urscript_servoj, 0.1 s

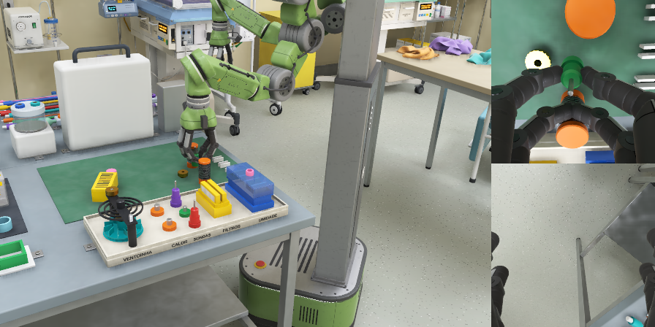R joints 0 -28 78 66 112 158 23, 443 -194 117, 0 0 -100, 1 100 0, 126, tips 18 -74 147, 18 74 147, -18 74 147, -18 -74 147. L joints 64 -25 54 86 116 153 99, 230 496 58, 0 0 -100, -69 -72 0, 11, tips 18 12 146, 18 -15 146, -18 -5 143, -18 5 143. Torso joints 694. Base. Camera -294 1670 650, 28 -86 -43, -94 -33 3
servoj([-0.0086, -0.4870, 1.3542, 1.1596, 1.9483, 2.7504, 0.3942]) # right
rq_move(0) # right
set_thumb([0.018, -0.074, 0.147]) # right
set_index([0.018, 0.074, 0.147]) # right
set_middle([-0.018, 0.074, 0.147]) # right
set_ring([-0.018, -0.074, 0.147]) # right
servoj([1.1098, -0.4425, 0.9425, 1.5025, 2.0278, 2.6648, 1.7199]) # left
rq_move(232) # left
set_thumb([0.018, 0.012, 0.146]) # left
set_index([0.018, -0.015, 0.146]) # left
set_middle([-0.018, -0.005, 0.143]) # left
set_ring([-0.018, 0.005, 0.143]) # left
set_torso([0.694])
set_base([0.000, 0.000, 0.0000])

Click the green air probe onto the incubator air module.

servoj([-0.0094, -0.4881, 1.3553, 1.1599, 1.9476, 2.7510, 0.3943]) # right
servoj([1.1373, -0.5013, 1.2204, 1.3314, 1.8943, 2.8147, 1.4847]) # left
rq_move(255) # left
set_thumb([0.018, -0.013, 0.133]) # left
set_index([0.018, 0.021, 0.125]) # left
set_middle([-0.018, 0.020, 0.127]) # left
set_ring([-0.018, -0.020, 0.127]) # left
set_base([0.000, 0.000, -0.0003])
